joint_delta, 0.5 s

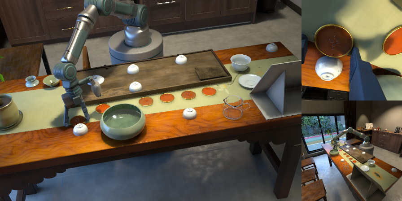R joints 54 55 68 17 56 -54, 497 -530 -12, 22 12 -97, 14 98 15, 84. Torso joints 47. Base. Camera 1690 -800 977, -70 36 -61, 50 86 -6

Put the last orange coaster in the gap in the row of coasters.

R499503499496495502483 B500500500
